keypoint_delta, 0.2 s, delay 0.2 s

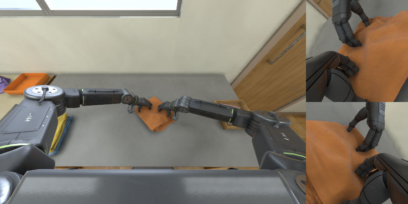R 77 606 339, -1 100 0, -81 -1 59, 55, tips 12 8 105, 18 75 105, 4 75 105, -11 73 102, -23 73 92. L -57 607 366, -1 100 0, -94 -1 -34, 60, tips 12 -3 105, 18 -75 105, 4 -75 105, -11 -75 102, -23 -76 91. Base. Head 0 54. Camera 1407, 0 81 58, 100 0 0

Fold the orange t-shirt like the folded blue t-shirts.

R494502494485499493520501506t500503500i500497501m500496500r500494500l500496499 L505501524514500521485499481t501485499i500510500m500505500r500506500l500505500 B500500500
